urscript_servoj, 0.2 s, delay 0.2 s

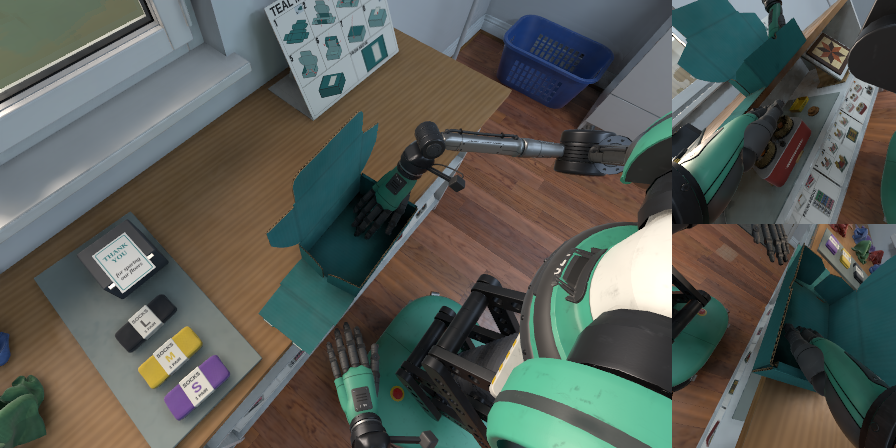R joints 25 38 -39 106 57 -76 -40, 397 -121 787, -1 -21 -98, 17 96 -21, 32, tips 55 104 74, 27 144 97, 4 158 96, -18 147 95, -40 123 85. L joints -50 26 8 117 93 -30 -87, 231 223 708, 26 -20 -94, -72 61 -33, 28, tips 55 -104 74, 26 -141 100, 5 -153 102, -18 -145 97, -40 -123 85. Torso joints 283. Base. Camera 248 317 1545, 27 -37 -89, -77 -64 3
servoj([0.4348, 0.6591, -0.6884, 1.8563, 0.9920, -1.3314, -0.7049]) # right
rq_move(170) # right
set_thumb([0.055, 0.104, 0.074]) # right
set_index([0.027, 0.144, 0.097]) # right
set_middle([0.004, 0.158, 0.096]) # right
set_ring([-0.018, 0.147, 0.095]) # right
set_little([-0.040, 0.123, 0.085]) # right
servoj([-0.8770, 0.4517, 0.1445, 2.0468, 1.6174, -0.5220, -1.5141]) # left
rq_move(180) # left
set_thumb([0.055, -0.104, 0.074]) # left
set_index([0.026, -0.141, 0.100]) # left
set_middle([0.005, -0.153, 0.102]) # left
set_ring([-0.018, -0.145, 0.097]) # left
set_little([-0.040, -0.123, 0.085]) # left
set_torso([0.283])
set_base([0.000, 0.000, 0.0000])

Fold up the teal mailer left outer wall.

servoj([0.4815, 0.6217, -0.7545, 1.8015, 0.9124, -1.4127, -0.6580]) # right
rq_move(210) # right
set_index([0.026, 0.143, 0.098]) # right
set_middle([0.003, 0.129, 0.122]) # right
set_ring([-0.018, 0.147, 0.096]) # right
set_little([-0.040, 0.122, 0.086]) # right
servoj([-0.8531, 0.4636, 0.1288, 2.1241, 1.4448, -0.4208, -1.4205]) # left
rq_move(179) # left
set_index([0.026, -0.143, 0.096]) # left
set_base([0.000, 0.000, -0.0006])
